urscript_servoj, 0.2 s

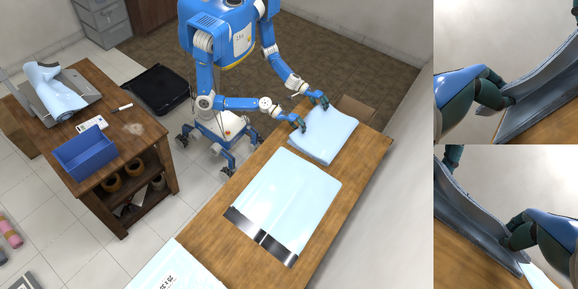R joints 2 13 -27 104 -53 -33 64, 605 -114 839, 74 0 -67, 67 0 74, 9, tips 16 45 122, 21 69 126, 4 69 125. L joints 9 13 -31 101 -51 -39 65, 630 87 854, 74 0 -67, -67 0 -74, 9, tips 16 -32 125, 20 -57 126, 6 -55 127. Torso joints 604. Base. Camera 805 -1058 1967, -35 44 -83, 77 64 1
servoj([0.0314, 0.2190, -0.4680, 1.8149, -0.9221, -0.5809, 1.1137]) # right
rq_move(230) # right
set_thumb([0.016, 0.045, 0.122]) # right
set_index([0.021, 0.069, 0.126]) # right
set_middle([0.004, 0.069, 0.125]) # right
servoj([0.1568, 0.2288, -0.5346, 1.7545, -0.8952, -0.6721, 1.1395]) # left
rq_move(232) # left
set_thumb([0.016, -0.032, 0.125]) # left
set_index([0.020, -0.057, 0.126]) # left
set_middle([0.006, -0.055, 0.127]) # left
set_torso([0.604])
set_base([0.000, 0.000, 0.0000])

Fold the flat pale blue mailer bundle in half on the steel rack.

servoj([0.0296, 0.2186, -0.4672, 1.8159, -0.9255, -0.5786, 1.1164]) # right
rq_move(187) # right
set_thumb([0.015, 0.025, 0.124]) # right
set_index([0.021, 0.066, 0.125]) # right
set_middle([0.004, 0.068, 0.125]) # right
servoj([0.1555, 0.2292, -0.5342, 1.7564, -0.8966, -0.6718, 1.1401]) # left
rq_move(189) # left
set_thumb([0.015, -0.026, 0.125]) # left
set_index([0.021, -0.069, 0.125]) # left
set_middle([0.004, -0.068, 0.126]) # left
set_base([0.000, 0.000, 0.0001])
